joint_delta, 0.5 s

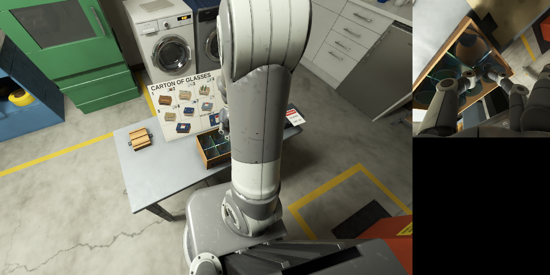R joints -12 18 -24 128 -17 62 101, 380 -84 104, -31 -7 -95, -58 -78 25, 13, tips 0 -11 175, 30 126 156, 0 25 178, -30 126 155. Torso joints 717. Base. Camera 7 140 772, 52 -13 -84, -24 -97 0

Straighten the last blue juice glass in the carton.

R524440498504510534441499t500500500i500502498m500500500r500501500 B500500500
